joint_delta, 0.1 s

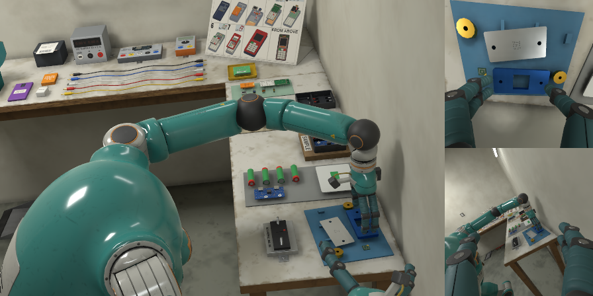R joints 36 60 43 101 -47 85 -107, 442 -342 282, 31 95 -7, 85 -31 -42, 126, tips 0 -75 146, 12 74 147, -12 74 147. L joints 117 36 -75 64 -90 93 137, 618 48 49, 2 4 -100, 13 99 4, 86, tips 0 52 146, 12 -51 146, -12 -51 146. Torso joints 359. Base. Camera 100 -1040 995, 15 84 -52, 97 -24 -11

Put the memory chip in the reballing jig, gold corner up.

L502499501499501502501499t500500500i500501500m500501501 B500500500
